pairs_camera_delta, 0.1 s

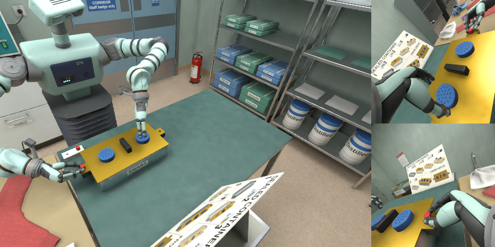R -369 155 687, 73 -11 68, 59 60 -54, 4, tips 12 27 105, 14 50 107, 5 38 53. L -179 21 794, -6 76 65, -25 -64 73, 67, tips 13 1 105, 18 -79 105, 3 -79 105. Base. Camera 1517, 6 -76 -65

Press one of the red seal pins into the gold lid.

R: position x=+0 y=+0 z=+0 grip=-4 thumb thumb_x=+2 thumb_y=+12 thumb_z=-4 index index_x=+1 index_y=-12 index_z=-4 middle middle_x=+0 middle_y=+0 middle_z=+0 | L: position x=-1 y=+11 z=+9 thumb thumb_x=+0 thumb_y=+0 thumb_z=+0 index index_x=+0 index_y=+0 index_z=+0 middle middle_x=+0 middle_y=+0 middle_z=+0
